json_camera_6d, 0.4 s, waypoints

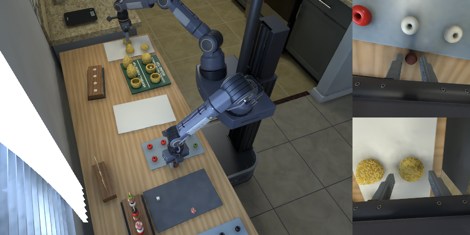R -331 -536 1881, 1 63 78, -36 -73 59, 66. L -2 216 1327, 1 63 78, 89 -35 28, 33. Base. Camera 1191, 0 -63 -78
{"right": {"position": [-0.331, -0.536, 1.881], "rotation": [-0.934, 0.281, -0.221, -0.357, -0.725, 0.588], "gripper": 0.066}, "left": {"position": [-0.002, 0.216, 1.327], "rotation": [-0.449, -0.694, 0.563, 0.894, -0.352, 0.278], "gripper": 0.033}, "base": [0.000, 0.000, 0.000]}

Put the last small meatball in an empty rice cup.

{"right": {"position": [-0.331, -0.536, 1.881], "rotation": [-0.934, 0.281, -0.221, -0.358, -0.726, 0.587], "gripper": 0.066}, "left": {"position": [-0.002, 0.217, 1.328], "rotation": [-0.449, -0.694, 0.563, 0.893, -0.352, 0.279], "gripper": 0.021}, "base": [0.000, 0.000, 0.000]}
